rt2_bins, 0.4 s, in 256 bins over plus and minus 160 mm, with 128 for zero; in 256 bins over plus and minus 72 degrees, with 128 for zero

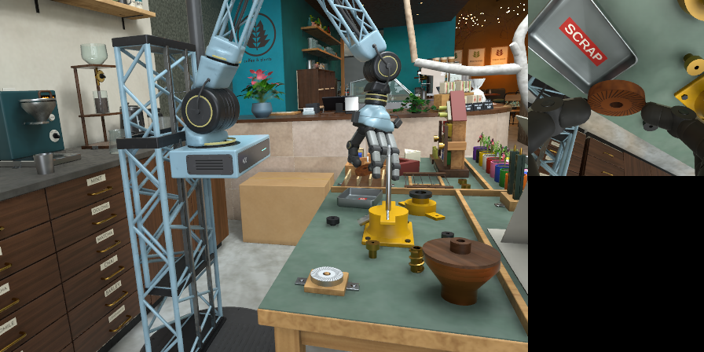R 506 19 119, -17 -13 -98, 59 -81 1, 47, tips 0 -36 160, 30 98 174, 0 34 161, -30 99 174. Camera 544 -1109 349, -28 94 -21, 96 27 -6

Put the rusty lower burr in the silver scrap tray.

0 119 158 88 131 124 114 200 128 129 127 128 126 129 128 125 126 128 126 129
